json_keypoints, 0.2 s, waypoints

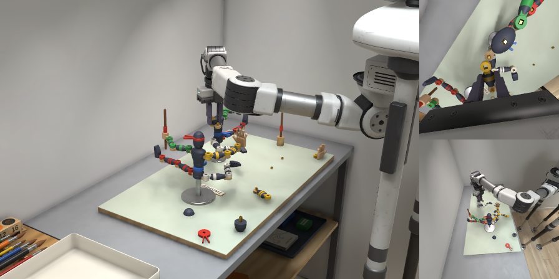R 796 -2 199, -1 0 -100, -47 -88 0, 23. Base. Camera -317 1373 866, 59 -71 -38, -77 -64 1
{"arm": {"points": [796.6, -1.9, 319.3, 806.2, 17.3, 199.3, 785.6, -20.9, 199.4]}, "base": [0.0, 0.0, 0.000]}

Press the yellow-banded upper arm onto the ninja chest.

{"arm": {"points": [799.3, -7.7, 317.3, 803.4, 1.2, 197.3, 793.9, -16.4, 197.3]}, "base": [-0.1, 0.1, 0.000]}
